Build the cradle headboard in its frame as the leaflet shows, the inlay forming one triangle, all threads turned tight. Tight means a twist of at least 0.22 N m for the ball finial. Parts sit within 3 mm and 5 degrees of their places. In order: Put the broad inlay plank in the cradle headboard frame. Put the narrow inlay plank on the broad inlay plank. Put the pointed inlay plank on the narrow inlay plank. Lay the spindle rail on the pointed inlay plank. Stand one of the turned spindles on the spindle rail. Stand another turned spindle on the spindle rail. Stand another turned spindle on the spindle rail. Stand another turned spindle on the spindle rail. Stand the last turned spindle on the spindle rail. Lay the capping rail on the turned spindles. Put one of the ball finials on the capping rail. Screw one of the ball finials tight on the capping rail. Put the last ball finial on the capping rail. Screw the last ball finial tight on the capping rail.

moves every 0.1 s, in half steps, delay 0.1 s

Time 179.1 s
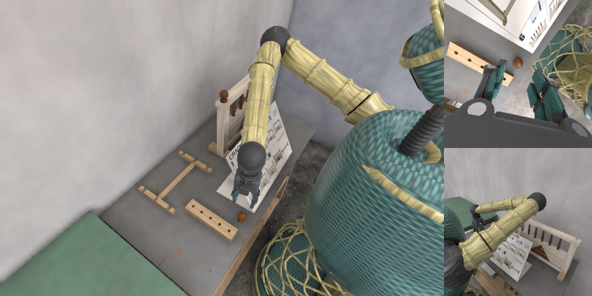C547 R524693364501600501596499473052e551598475

R499578496498486501500e478552496
R499552498500494500500e484538494
R502526499
R502508499
hold
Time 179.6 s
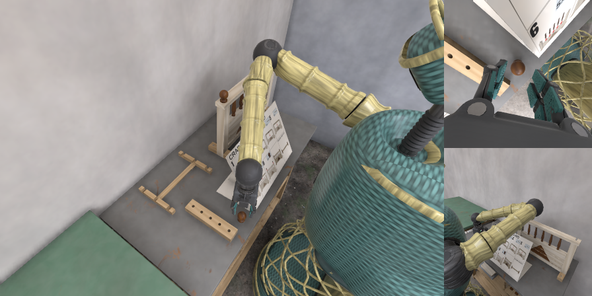C547 R524706363501600500598499480052e547606474

hold
R500522500
R500546500
R500560500
R500562500
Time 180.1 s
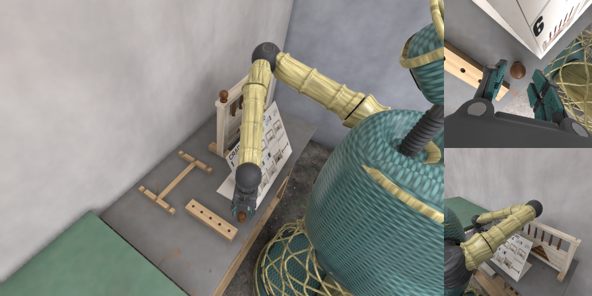C547 R524714363501600500598499480052e545611473

R502554499
R502542499
R500524500499500503500
hold
R500498500
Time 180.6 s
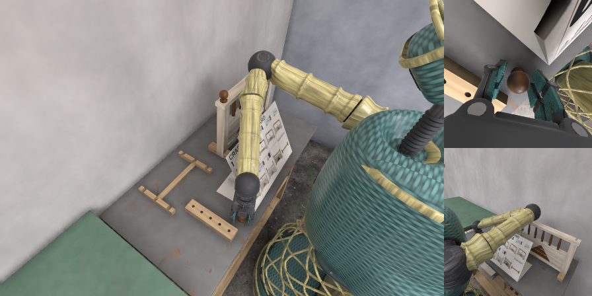C547 R524723363500600500598500480052e543617472

R502498499500500500460
R500500500500500500460
R500500500500500500460
R500500500500500500490
R500500500500500500490
R500500500500500500490
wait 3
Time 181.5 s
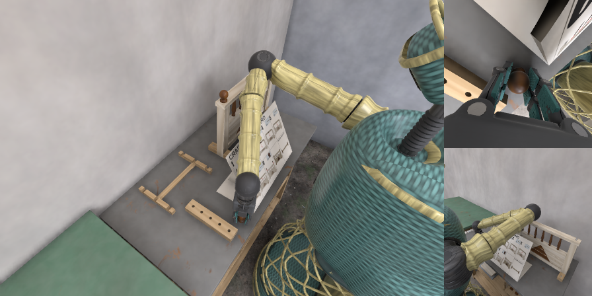C547 R524723363500600500598500479033e543617472

hold
R500486500e503498501
R500468500e507486503
R500442500e512466504
R500422500e518452509
R503406505502498499500e526444517
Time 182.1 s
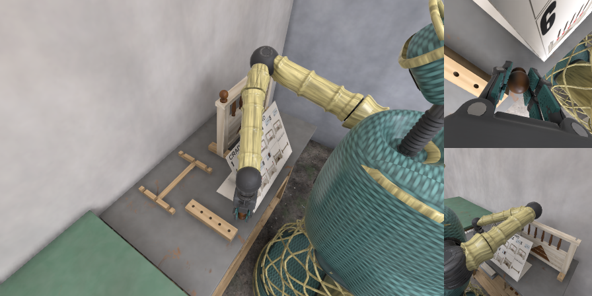C547 R525711363500600500598500480033e546610473

R504394509e533438521
R506390516499496498500e542436523
R509392520499494498500e548436525
R510394529500494500500e554444531
R516400538502492499500e560454539
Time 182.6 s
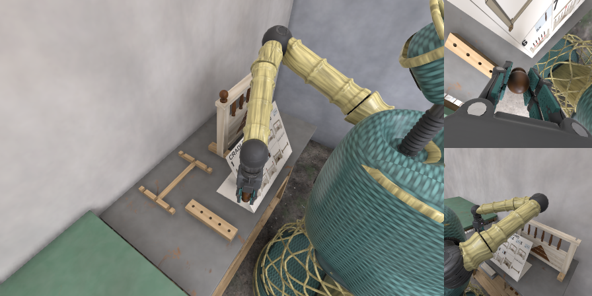C547 R526682368500600500599500484033e558593480

R520404552501490497500
R524412564501486497500
R527426576500484500500
R530438584500484500500
R531448593502482499500e600506566
